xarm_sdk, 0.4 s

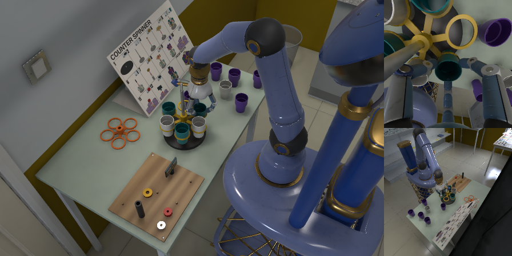R 415 -85 116, 0 0 -100, -23 -97 0, 46, tips 0 -30 146, 28 16 146, -26 15 146. Base. Camera -34 688 1156, 32 -52 -79, -86 -50 -2
arm.set_servo_cartesian([414.7, -84.9, 115.6, -179.8, -0.1, -13.3])
arm.set_gripper_position(274)
arm.move_thumb(0.0, -30.4, 145.9)
arm.move_index(27.5, 15.7, 146.1)
arm.move_middle(-26.5, 15.4, 146.2)
base.move(0.0, 0.0, 0.0)

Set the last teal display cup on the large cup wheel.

arm.set_servo_cartesian([414.7, -85.2, 124.3, -179.9, -0.1, -13.3])
arm.set_gripper_position(265)
arm.move_thumb(0.0, -31.4, 146.0)
arm.move_index(28.6, 15.7, 146.1)
arm.move_middle(-27.6, 15.5, 146.3)
base.move(0.0, -0.1, 0.0)
